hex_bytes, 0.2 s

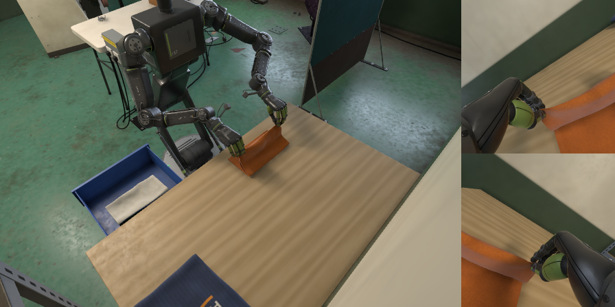R 4 936 820, 38 90 -23, 60 -43 -67, 0, tips 16 39 124, 22 52 126, 3 51 125, -13 47 121, -28 49 109. L 182 935 986, 20 90 -39, -61 43 67, 0, tips 15 -38 124, 20 -52 126, 4 -49 125, -13 -47 122, -28 -48 110. Base. Camera 1849, -3 76 65, 100 5 0

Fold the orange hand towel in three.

7F17548237988017F4FFF8008008008008008008008008008008008008008008008018AA823878805809FF1800800800800800800800800800800800800800800800800800800
